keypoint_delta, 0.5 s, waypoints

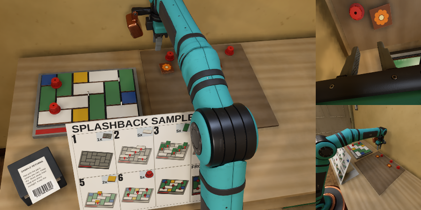R 46 775 854, 0 100 -1, 19 -1 -98, 36. Base. Camera 884, 5 81 59, 100 -6 0

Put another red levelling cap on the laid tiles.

R557534524472499487531500518 B500500500
